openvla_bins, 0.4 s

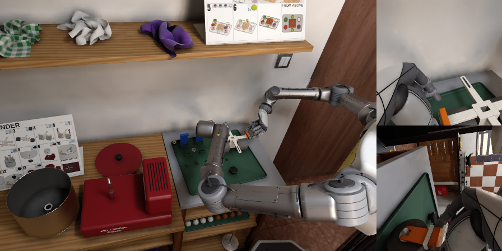R 329 47 1449, -76 59 27, 24 64 -73, 17, tips 15 27 134, 19 73 136, 7 49 68, -11 47 60. L 151 53 1398, 44 56 70, 27 66 -70, 30, tips 13 -19 134, 16 -83 136, 7 -47 80, -11 -43 71. Base. Camera 1915, 7 -73 -67

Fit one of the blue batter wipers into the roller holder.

128 128 128 128 128 128 5 128 128 128 128 128 128 128 128 128 128 128 128 90 103 127 115 92 163 50 129 123 128 128 135 128 128 128 128 128 128 128 128 128 128
